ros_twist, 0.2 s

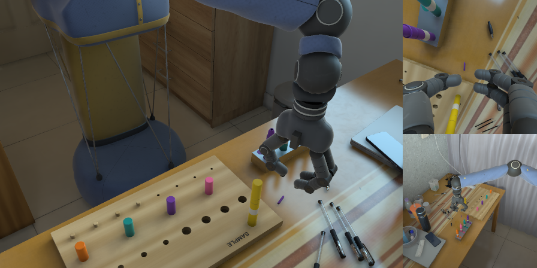R 990 19 83, 0 -1 -100, 93 37 0, 23, tips 0 -28 159, 15 18 160, -15 18 160. Base. Camera 1369 -461 686, -65 42 -64, 54 84 0

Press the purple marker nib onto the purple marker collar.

twist: {linear: {x: 0.000, y: 0.000, z: 0.000}, angular: {x: 0.00, y: 0.00, z: 0.00}}
gripper: {position: 0.016}
thumb: {thumb_x: 0.000, thumb_y: 0.021, thumb_z: 0.000}
index: {index_x: 0.000, index_y: 0.000, index_z: 0.000}
middle: {middle_x: 0.000, middle_y: 0.000, middle_z: 0.000}
cmd_vel: {linear: {x: 0.000, y: 0.000}, angular: {z: 0.00}}
